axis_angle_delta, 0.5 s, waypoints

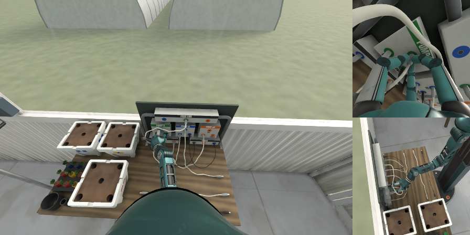R 611 51 1001, 96 -14 -24, 0 -87 49, 7, tips 0 -13 152, 8 5 150, -11 6 152. Base. Camera 100 -8 1695, 67 -7 -74, -10 -100 0

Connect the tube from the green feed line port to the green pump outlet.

position: 0.9 -0.1 0.1; rotation: -0.11 -0.92 -0.37 0.6; gripper: 5.2; thumb: 0.0 4.0 -3.2; index: -4.1 -2.4 -4.8; middle: 4.5 -2.6 -5.2
base: 0.0 0.0 0.0
